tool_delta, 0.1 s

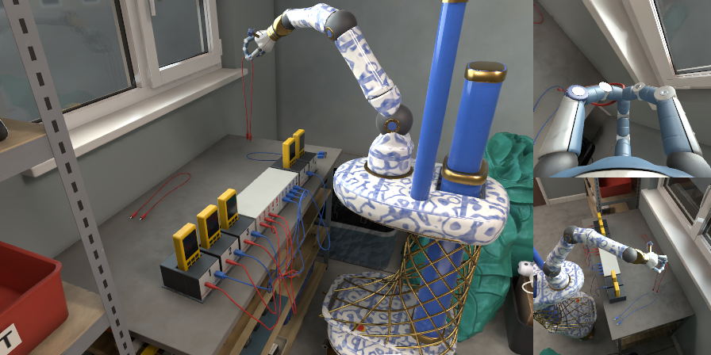R -95 278 1627, -73 58 37, 14 -40 90, 0, tips 0 -6 134, 4 3 134, -6 6 133. Base. Camera 1501, -2 47 88, 100 4 0

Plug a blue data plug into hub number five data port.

R500500500t500512491i487492488m513491489 B500500500
